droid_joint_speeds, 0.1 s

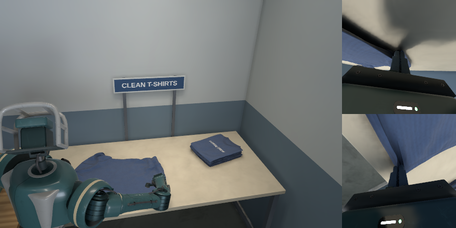R joints 64 31 -91 61 -119 51 -78, 607 -243 835, 34 -3 -94, 82 50 29, 3. L joints 25 61 -51 69 104 -26 -48, 515 443 825, 59 -27 -76, 42 91 0, 2. Torso joints 503. Base. Camera -480 -777 2045, 80 38 -46, 44 -90 3

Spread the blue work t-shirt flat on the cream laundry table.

[0.00, 0.00, 0.00, 0.01, 0.00, 0.00, 0.01, 0.97, -0.04, 0.05, -0.01, 0.09, -0.02, 0.06, 0.07, 0.89, 0.000, 0.000, 0.000, 0.00]
